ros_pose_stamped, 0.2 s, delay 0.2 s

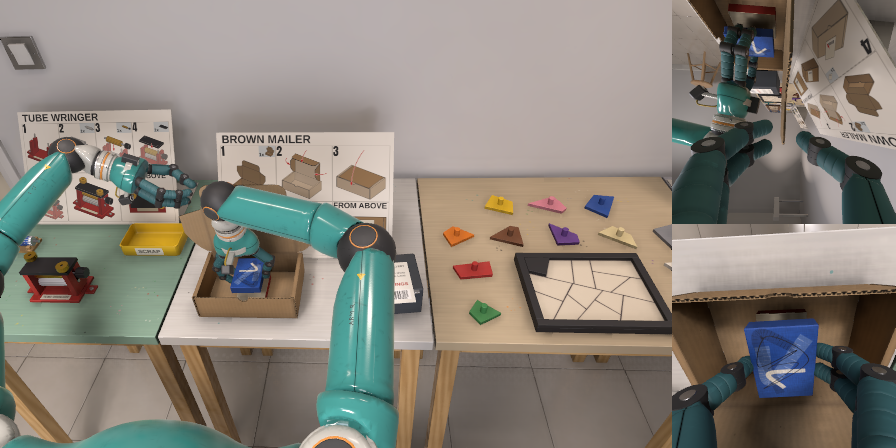R 589 5 72, 17 -2 -99, 0 100 -2, 59, tips 0 -38 145, 12 37 146, -12 37 146. L 662 121 246, 2 -92 -39, 100 2 1, 24, tips 0 21 145, 12 -20 147, -12 -20 147. Base. Camera -152 -267 840, 76 7 -64, 5 -100 -5
right_pose: {position: {x: 0.5889, y: 0.0050, z: 0.0720}, orientation: {x: -0.002, y: 0.996, z: -0.009, w: 0.086}}
right_gripper: {position: 0.0586}
right_thumb: {thumb_x: 0.0000, thumb_y: -0.0384, thumb_z: 0.1454}
right_index: {index_x: 0.0115, index_y: 0.0373, index_z: 0.1465}
right_middle: {middle_x: -0.0115, middle_y: 0.0373, middle_z: 0.1465}
left_pose: {position: {x: 0.6619, y: 0.1210, z: 0.2457}, orientation: {x: 0.586, y: 0.593, z: -0.383, w: 0.397}}
left_gripper: {position: 0.0240}
left_thumb: {thumb_x: 0.0000, thumb_y: 0.0214, thumb_z: 0.1452}
left_index: {index_x: 0.0115, index_y: -0.0198, index_z: 0.1465}
left_middle: {middle_x: -0.0115, middle_y: -0.0197, middle_z: 0.1466}
base: {forward: 0.0000, left: 0.0000, turn_left: 0.000}

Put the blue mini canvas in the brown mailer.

right_pose: {position: {x: 0.5895, y: 0.0057, z: 0.0432}, orientation: {x: -0.002, y: 0.996, z: -0.008, w: 0.086}}
right_gripper: {position: 0.0437}
right_thumb: {thumb_x: 0.0000, thumb_y: -0.0304, thumb_z: 0.1444}
right_index: {index_x: 0.0115, index_y: 0.0308, index_z: 0.1460}
right_middle: {middle_x: -0.0115, middle_y: 0.0308, middle_z: 0.1460}
left_pose: {position: {x: 0.6618, y: 0.1211, z: 0.2459}, orientation: {x: 0.586, y: 0.594, z: -0.382, w: 0.398}}
left_thumb: {thumb_x: 0.0000, thumb_y: 0.0212, thumb_z: 0.1456}
left_index: {index_x: 0.0115, index_y: -0.0196, index_z: 0.1466}
left_middle: {middle_x: -0.0115, middle_y: -0.0198, middle_z: 0.1467}
base: {forward: 0.0001, left: -0.0002, turn_left: 0.000}
